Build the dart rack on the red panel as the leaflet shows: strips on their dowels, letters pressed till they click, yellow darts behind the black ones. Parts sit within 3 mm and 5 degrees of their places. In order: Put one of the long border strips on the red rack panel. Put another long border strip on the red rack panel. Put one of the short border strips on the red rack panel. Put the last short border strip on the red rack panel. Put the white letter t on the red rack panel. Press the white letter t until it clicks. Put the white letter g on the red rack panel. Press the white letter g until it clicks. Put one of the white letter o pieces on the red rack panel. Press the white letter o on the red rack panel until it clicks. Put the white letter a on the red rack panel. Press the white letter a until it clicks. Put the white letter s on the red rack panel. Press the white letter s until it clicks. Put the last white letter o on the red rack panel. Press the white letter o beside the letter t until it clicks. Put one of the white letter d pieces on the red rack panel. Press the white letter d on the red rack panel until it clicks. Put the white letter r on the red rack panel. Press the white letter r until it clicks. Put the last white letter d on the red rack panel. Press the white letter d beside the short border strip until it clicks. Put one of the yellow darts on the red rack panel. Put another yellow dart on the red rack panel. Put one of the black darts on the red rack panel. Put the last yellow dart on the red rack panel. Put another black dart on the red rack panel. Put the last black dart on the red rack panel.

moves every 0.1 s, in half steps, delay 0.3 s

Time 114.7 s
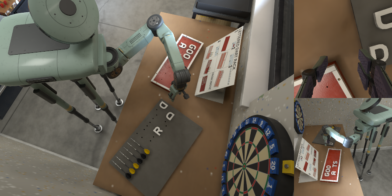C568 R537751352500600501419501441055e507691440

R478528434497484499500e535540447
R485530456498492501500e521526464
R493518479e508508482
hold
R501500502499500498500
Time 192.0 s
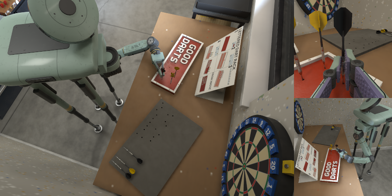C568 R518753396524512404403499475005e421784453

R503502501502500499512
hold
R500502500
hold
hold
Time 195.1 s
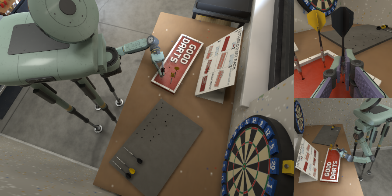C568 R517753396524518405403500476005e421781456

R504508500
R502508499
R502508499
hold
hold
R504500498
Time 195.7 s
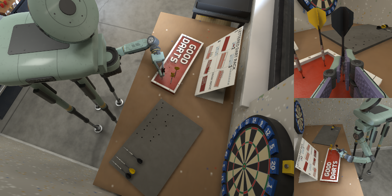C568 R518754396524518405403499476005e421781456

R504498498
hold
hold
R502502499
R502504499
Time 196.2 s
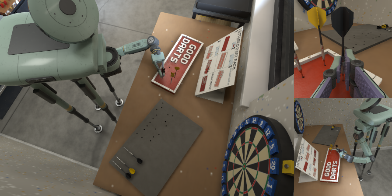C568 R518754396524518405403499476005e421781456

hold
hold
hold
R503500496502498499500
R503498496
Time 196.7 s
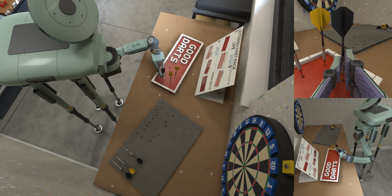C568 R518754396524518405403500476005e421781456

R503498496501500497500
hold
R502502499
R502504499
hold
hold
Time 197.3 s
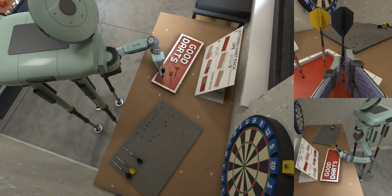C568 R518754396524519405403500475005e422781456

R502502499500500500512
hold
hold
hold
hold
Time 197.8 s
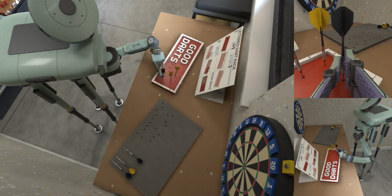C568 R518754396524519405403500475008e421781456

hold
R494496526
R484486550
R467464557505500502500
R450442545513504502500
R434424542520510503500e478418555
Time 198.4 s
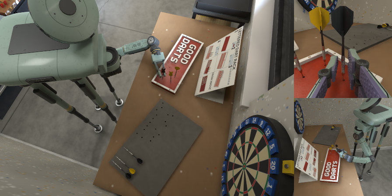C568 R518754397524519405403500476018e421781456

R427414537525518505500
R430420497532522505500
R445438448537524505500
R473476403539526504500
R501510384539528504500e601400548
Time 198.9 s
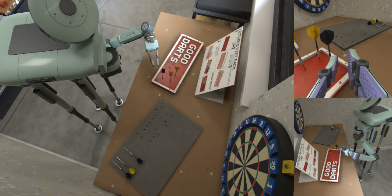C568 R504739410518532407402501481018e415765467

R515526376539528501500e632386538
R518530370544528497500e662370522
R519532371545526494500
R520530373544524492500
R520530373543522491500
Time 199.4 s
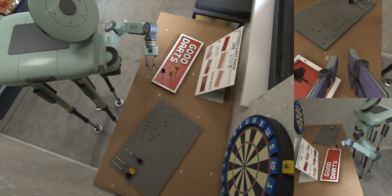C568 R499734387496564423400500505018e435736480

R520530373542518489500
R520528373541506487500
R520526373541492487500
R510524381537474489500e602402327
R501522388532458492500e590452331
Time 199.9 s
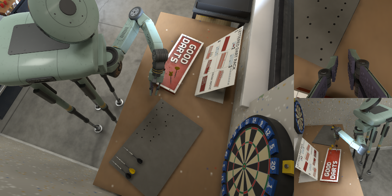C568 R504742354487589457404499526018e484699466

R488518397528448496500e581490338
R477516403526444497500e570512339
R465514410523442501500e557530349
R454512416522444502500e544542358
R446510420518444504500e534556366
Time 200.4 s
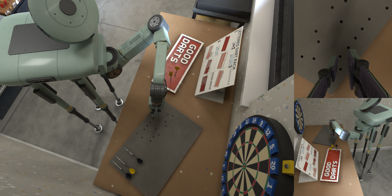C568 R505748324499599488400499501018e511678421

R434508420515442506500e523560374
R427508416507440505500e502534385
R420510411503440501500e483502393
R418508408499452498500
R414508401497466499500e468510390
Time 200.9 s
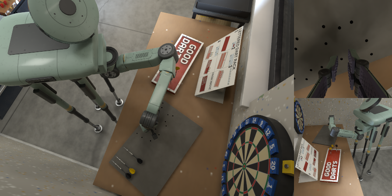C568 R492751301497600506413500451018e522690384

R416510395498480501500e464532383
R421512397e454530386
R434512404e448518401
R449510414e450514420
R465508430
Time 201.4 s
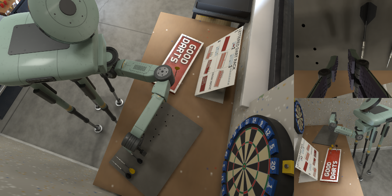C568 R471753276494600506438501422018e515693353

R476506447
R490504473
hold
R502500499
hold
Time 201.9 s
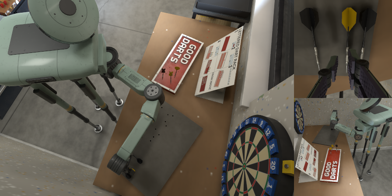C568 R458756256493600507438501421018e503697332

R500502500
R500522500
R500542500
R500540500498502501500
R500524500
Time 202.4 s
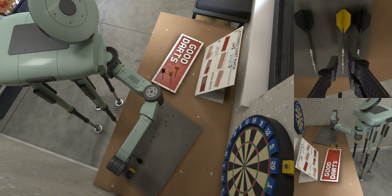C568 R457756255493600506438500422018e502697332

R500512500
R500508500
hold
hold
R500500500500500500482
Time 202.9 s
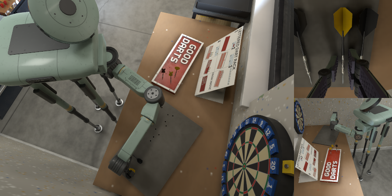C568 R457764255493600505437499422018e503701332

hold
hold
hold
hold
hold
hold
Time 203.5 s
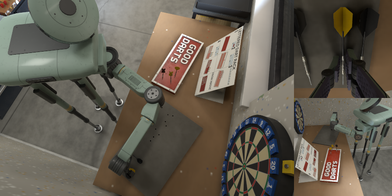C568 R457764255493600505437499422007e503701332

hold
hold
hold
R500480500
R503460505
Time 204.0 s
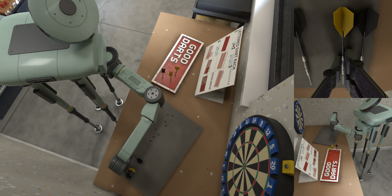C568 R457764255493600505437499422005e503701332

R517448527499502498500
R534446554500508500500
R551440577500522500500
R559436588503536501500
R570434592503548501500
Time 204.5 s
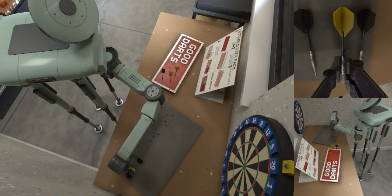C568 R459757257494600505437500423005e504697334

R576440591503554501500
R583448587502556499500
R587452585502560499500e532506585
R589456581504562500500e529516580
R592460578504562500500e518496584
